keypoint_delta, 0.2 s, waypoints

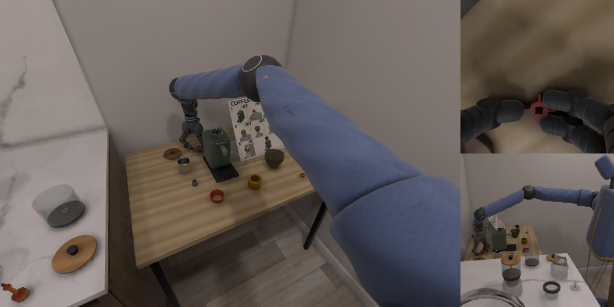R -190 633 866, 0 100 0, 96 0 -30, 18, tips 0 -26 159, 15 15 160, -15 14 160. Base. Head -17 37. Camera 635, 0 61 80, 100 0 0

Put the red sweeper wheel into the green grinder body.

R500491500514499495486499504t500503498i500497499m500498499 B500500500 E501500
